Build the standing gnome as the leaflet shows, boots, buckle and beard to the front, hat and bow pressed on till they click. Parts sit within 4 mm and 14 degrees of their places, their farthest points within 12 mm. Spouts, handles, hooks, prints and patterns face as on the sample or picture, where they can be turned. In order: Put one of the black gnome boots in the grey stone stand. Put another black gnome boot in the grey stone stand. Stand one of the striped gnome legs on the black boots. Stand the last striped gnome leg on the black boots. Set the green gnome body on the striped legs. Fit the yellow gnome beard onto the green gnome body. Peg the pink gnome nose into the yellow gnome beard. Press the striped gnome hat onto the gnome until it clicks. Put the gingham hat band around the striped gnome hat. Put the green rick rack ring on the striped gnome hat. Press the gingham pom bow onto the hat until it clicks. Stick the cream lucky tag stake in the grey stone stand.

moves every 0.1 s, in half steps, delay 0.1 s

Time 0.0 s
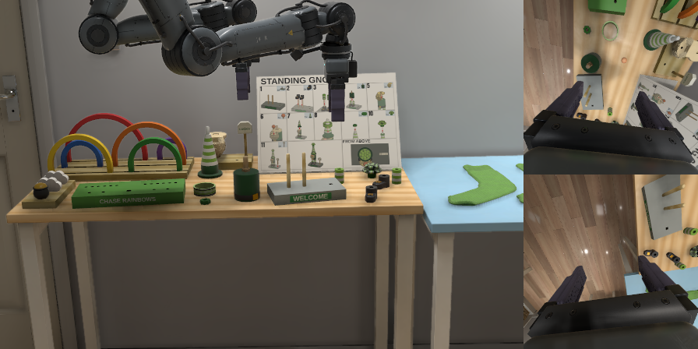C517 R539590657500600500504500600094e464544609 L485589729500600500504500600094e397543715

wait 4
R492500481500500497500e496506482
R483500459501500496500
R472502432501500493500
R465500412499500492500
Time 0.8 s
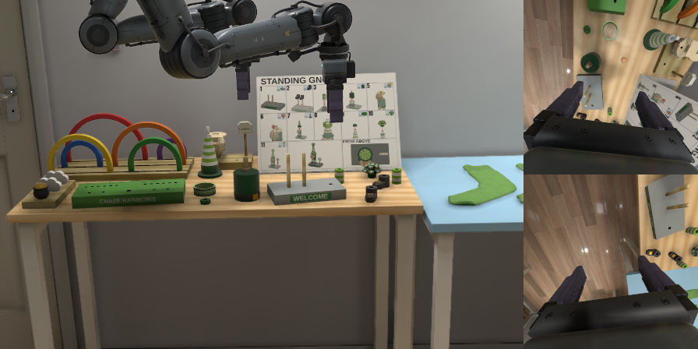C517 R537590651502600500504499600094e459547601 L485589729500600500504500600094e397543715

R459500400497500490500
R460500398499500489500
R460500398500500490500
R459500400500500490500
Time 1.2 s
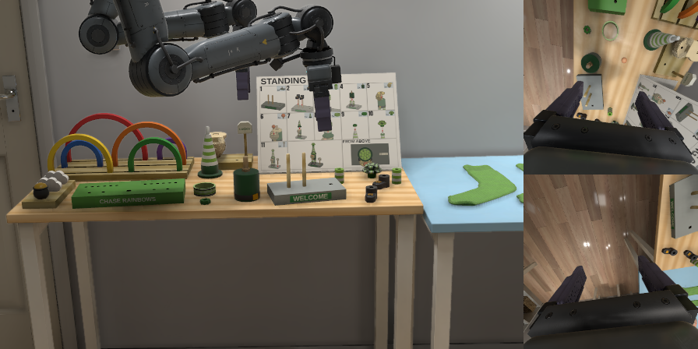C517 R527590627511599500504500600094e444551585 L485589729500600500504500600094e397543715

R459500400499500489500
R460502398499500489500
R460500398499500489500
R459500400499500489500
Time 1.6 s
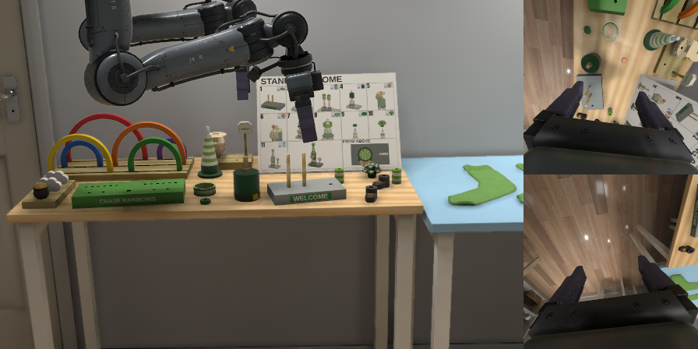C517 R519590607519598500503500600094e423551577 L485589729500600500504500600094e397543715

R462500399499500489500
R462500402499500489500
R466500410500502490500
R470500424499502492500
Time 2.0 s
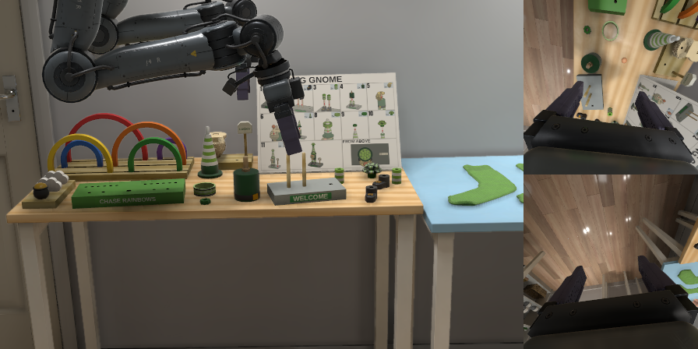C517 R509589583528596500503499600094e406549595 L485589729500600500504500600094e397543715

R480500447
R487502467500500497500
R495502486500500497500
hold
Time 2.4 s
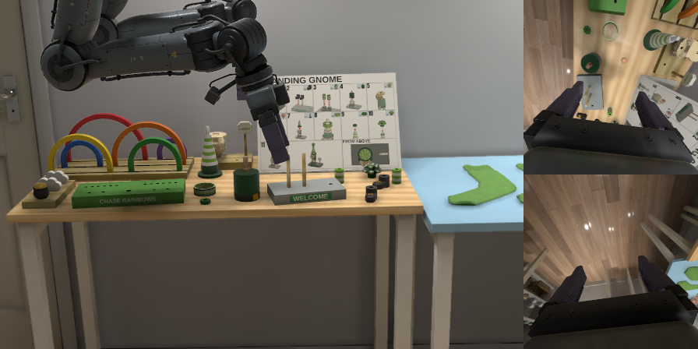C517 R506589574531595499503500600094e406547609 L485589729500600500504500600094e397543715

R499500502
hold
R498502506502500501500
hold
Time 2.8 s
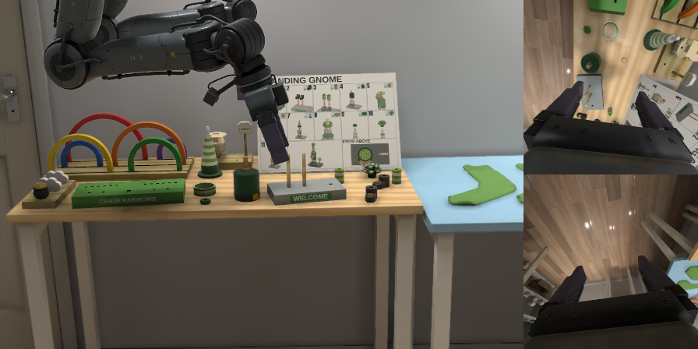C517 R506589574531595499503500600094e406547609 L485589729500600500504500600094e397543715

hold
hold
Re502502494
hold
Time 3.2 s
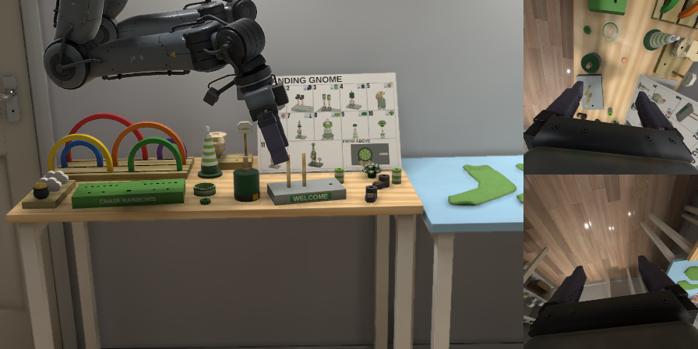C517 R505589575531595499503500600094e406547609 L485589729500600500504500600094e397543715

Re506506482
hold
Re509506479
Re513508477
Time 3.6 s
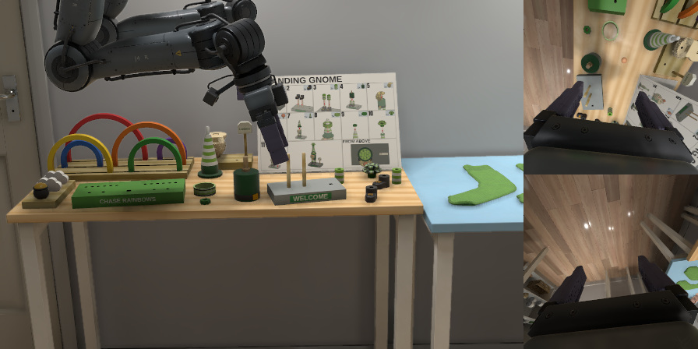C517 R505589575531595499503500600094e408548606 L485589729500600500504500600094e397543715

hold
hold
hold
hold
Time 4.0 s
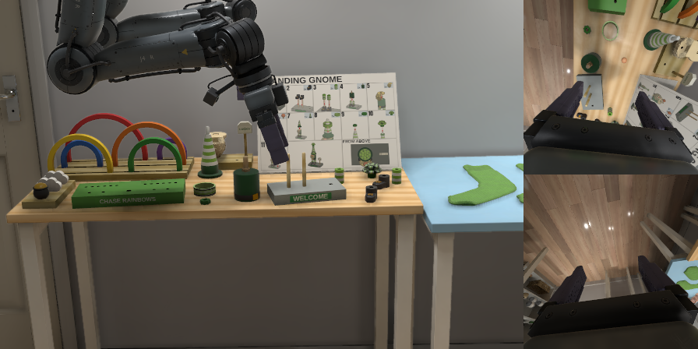C517 R505589575531595499503500600094e409548604 L485589729500600500504500600094e397543715

hold
B502498504
B505496509
B507493514
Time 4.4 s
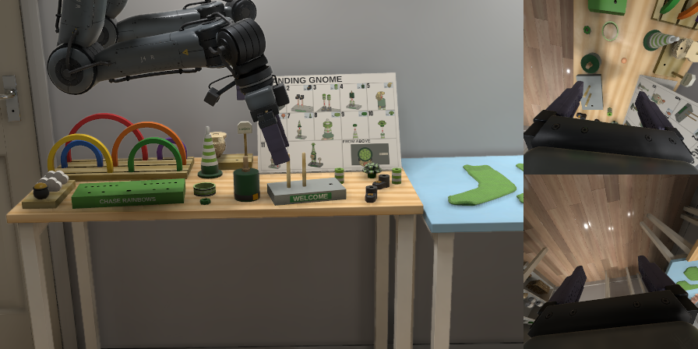C517 R508589575531595500501500600094e410548603 L485589729500600500502500600094e397543714

B510491520
B513488525
B516486530
B519484535
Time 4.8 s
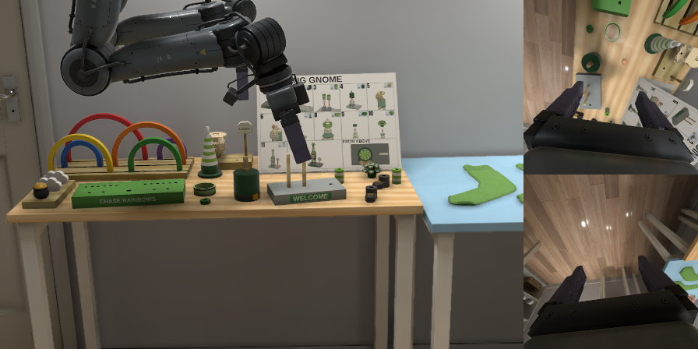C517 R520589577531595502493500600094e420548597 L485589728500600500493500600094e398543706

B521482540
B523480545
B526478550
B529476554
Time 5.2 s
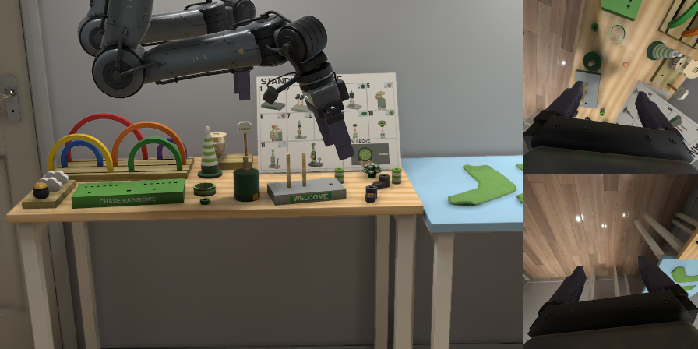C517 R542589582530595507478500598094e438548587 L484589727500600500479500598094e401543693

B531474558
B533473561
B535472565
B536470568
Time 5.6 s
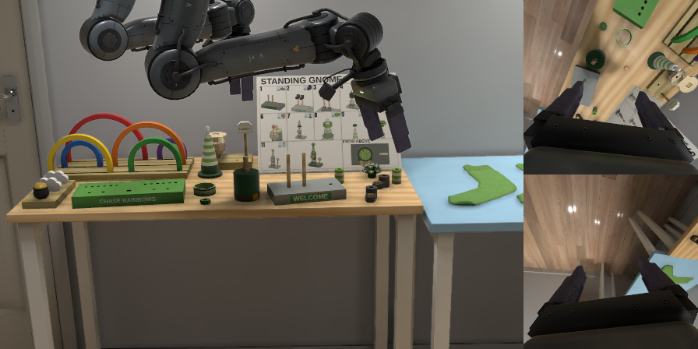C517 R569589595528595513459500591094e465548579 L484589725500600500460500592094e409543676

B538469571
B540468574
B541467576
B542466578
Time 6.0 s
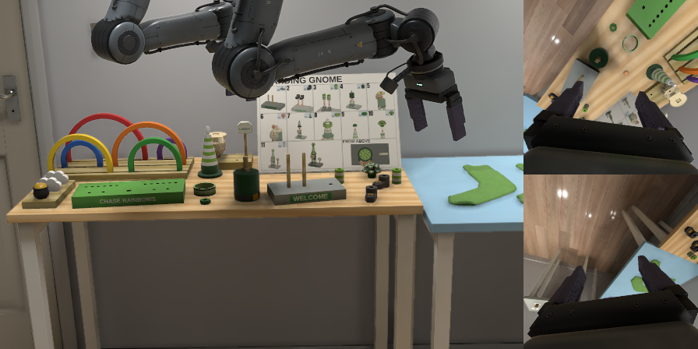C517 R593589612525595518442500581094e499548577 L484589723500600500442500582094e422543658

R500500500 B543466580
B544465581
B544465582
B545464583
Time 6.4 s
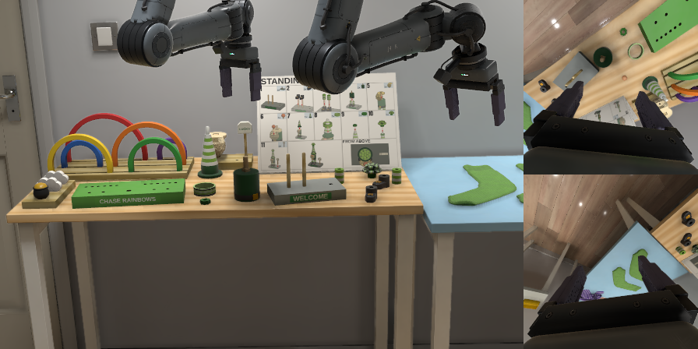C517 R618589641519595524423500564094e536548582 L484589720500600500423500564094e441543642

B545464583
B545465583
B544465582
B544465581
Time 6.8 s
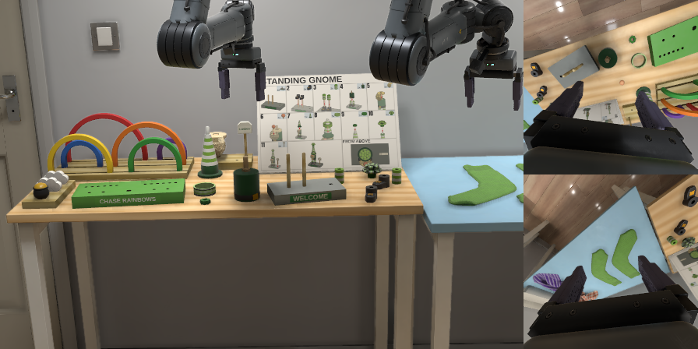C517 R636589681512595528408500539094e571548598 L485589717500600500408500539094e464543631

B543465580
B542466579
B542467577
B541468574
